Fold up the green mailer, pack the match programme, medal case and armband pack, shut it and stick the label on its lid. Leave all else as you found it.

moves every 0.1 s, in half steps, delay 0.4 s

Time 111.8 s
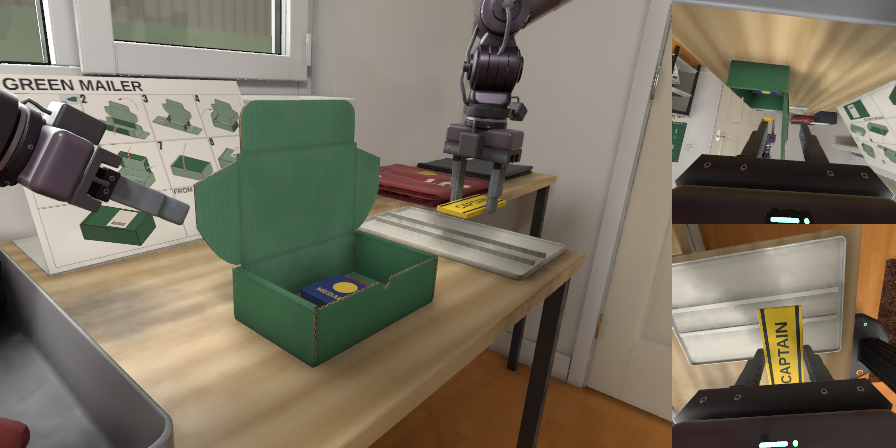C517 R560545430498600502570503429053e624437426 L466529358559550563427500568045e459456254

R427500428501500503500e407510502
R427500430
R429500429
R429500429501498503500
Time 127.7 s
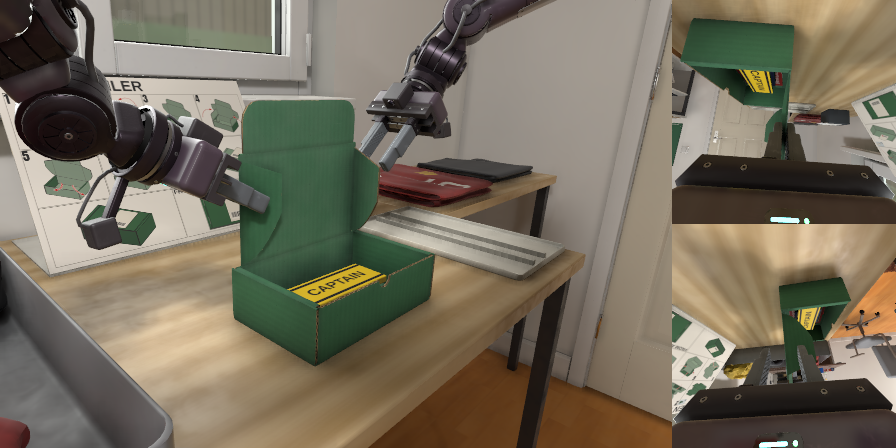C517 R517525419453572449572497431038e613441428 L484533379560550562428500570006e461465267

R454474458519496469500e387458476
R455476452519494469500
R457480446517494468500
R458484443517494468500e371462429
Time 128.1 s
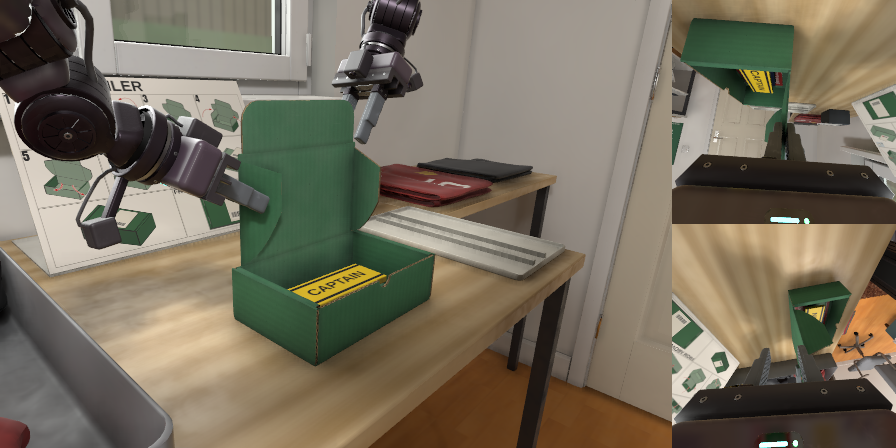C517 R507518420474587459572488431038e592432428 L484533379561550562428500570006e461464267

R460486439519492469500e371452408
R463490436519492469500e373460385
R474496447515494478500e408474401
R495504468e462490455
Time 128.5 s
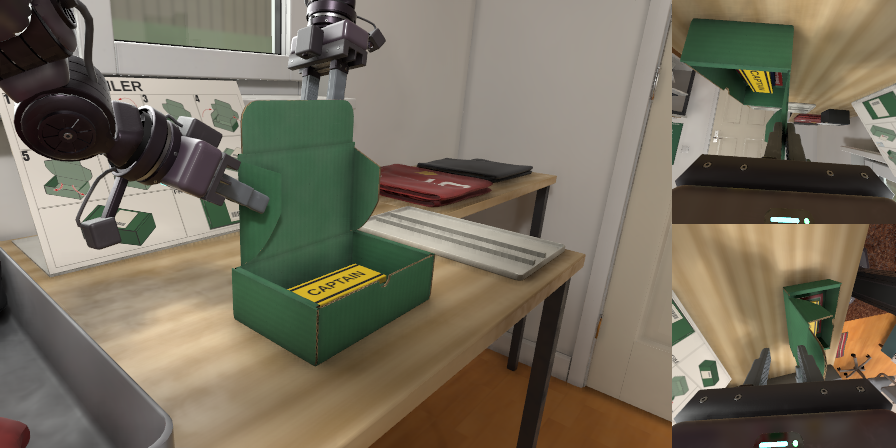C517 R497513409498595470570480432038e566424417 L484533379560550562428500570006e461464267

R517508483501500498500
R524506488
R524508484
R521512480496498499500 L500498500498498499500
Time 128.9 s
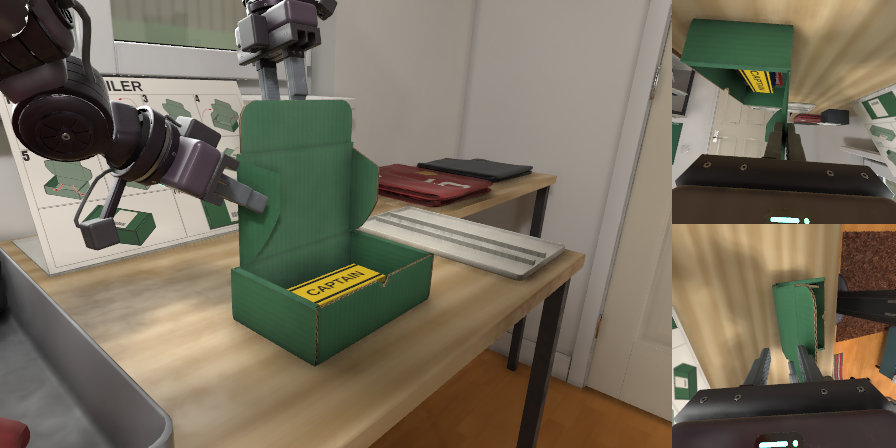C517 R489512397518597482569475433038e548417400 L484533378560550562428500569006e461464267

R521518480497498497500
R520524482497500497500 L497498503
R521528480495500496500
R524532477
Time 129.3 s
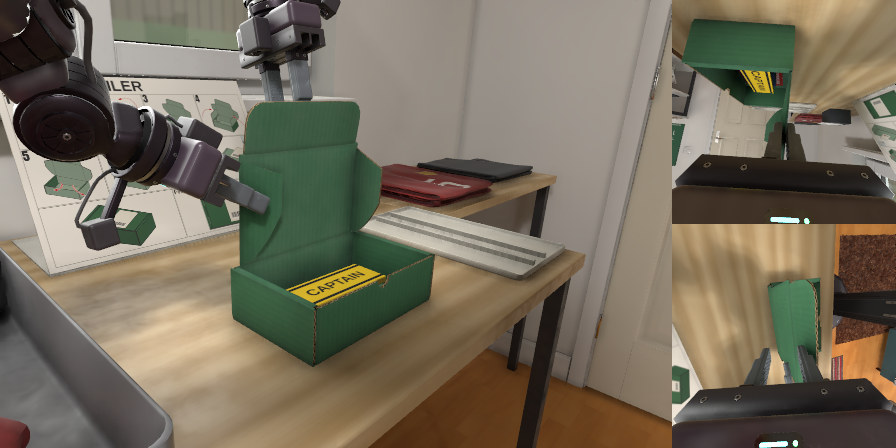C517 R493513395518597482569474432037e551417403 L485533378561550562429499571006e461464267

R521530480496498499500
R511526487496500499500
R508526490497500497500
R505528493497500497500
